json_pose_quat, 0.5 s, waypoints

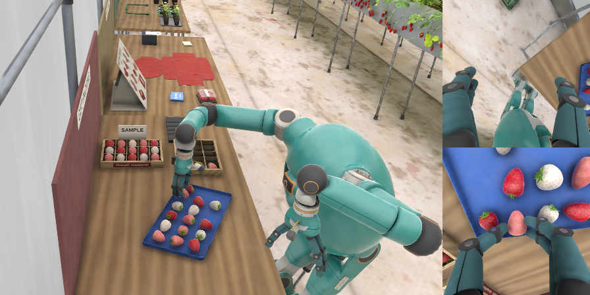R 513 -163 50, 0 0 -100, 64 77 0, 26, tips 0 -22 146, 12 21 146, -12 22 146. L 377 412 225, 0 0 -100, 59 -81 0, 126, tips 0 75 145, 12 -74 147, -12 -74 147. Camera 905 1157 1027, -32 -81 -50, -94 32 8
{"right": {"position": [0.513, -0.163, 0.050], "rotation": [0.000, -0.341, -0.940, 0.000], "gripper": 0.026, "thumb": [0.000, -0.022, 0.146], "index": [0.012, 0.021, 0.146], "middle": [-0.012, 0.022, 0.146]}, "left": {"position": [0.377, 0.412, 0.225], "rotation": [0.002, 0.950, 0.312, -0.001], "gripper": 0.126, "thumb": [0.000, 0.075, 0.145], "index": [0.012, -0.074, 0.147], "middle": [-0.012, -0.074, 0.147]}}

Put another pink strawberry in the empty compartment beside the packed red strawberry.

{"right": {"position": [0.485, -0.259, 0.079], "rotation": [0.003, -0.286, -0.958, -0.002], "gripper": 0.012, "thumb": [0.000, -0.020, 0.145], "index": [0.012, 0.019, 0.147], "middle": [-0.012, 0.020, 0.146]}, "left": {"position": [0.376, 0.412, 0.226], "rotation": [0.001, 0.950, 0.311, -0.001]}}
